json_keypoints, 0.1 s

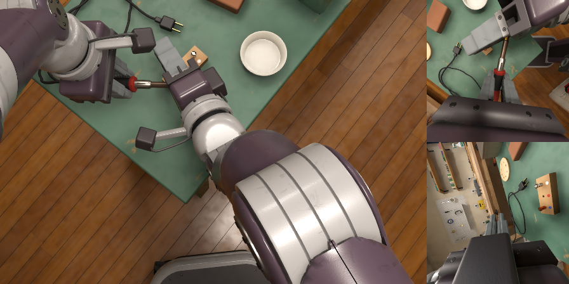R 595 31 134, 86 37 -34, -31 -15 -94, 6. L 548 97 142, -3 -24 -97, -98 18 -2, 19. Camera 339 -13 824, 16 -2 -99, -11 -99 0
{"right": {"points": [491.5, -13.6, 174.7, 599.2, 32.9, 146.0, 591.2, 29.0, 121.6]}, "left": {"points": [551.3, 126.4, 258.5, 529.2, 100.9, 141.8, 567.3, 93.8, 142.5]}}

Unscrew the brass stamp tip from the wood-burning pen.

{"right": {"points": [492.2, -7.0, 173.1, 599.9, 37.4, 142.4, 593.8, 34.4, 123.4]}, "left": {"points": [551.1, 123.3, 259.9, 537.7, 93.3, 144.1, 557.4, 89.5, 144.5]}}
